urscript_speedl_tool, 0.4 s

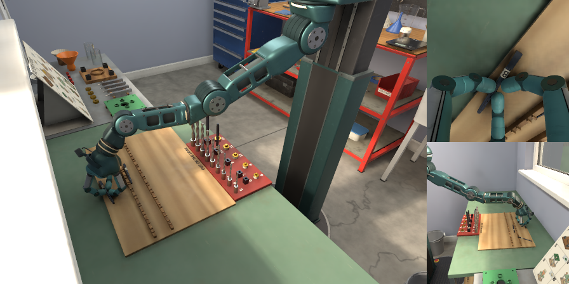R -320 649 599, -10 99 -7, 79 12 60, 11, tips 0 -12 138, 12 7 137, -13 7 137. Base. Camera 657, 1 60 80, 100 -1 0

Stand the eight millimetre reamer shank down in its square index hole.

speedl(in_tool([0.000, 0.000, 0.000, 0.00, 0.00, 0.00]), a=5)
rq_move(255)
set_thumb([0.000, -0.007, -0.002])
set_index([-0.012, -0.005, -0.001])
set_middle([0.012, -0.008, -0.001])
set_base([0.000, 0.000, 0.000])
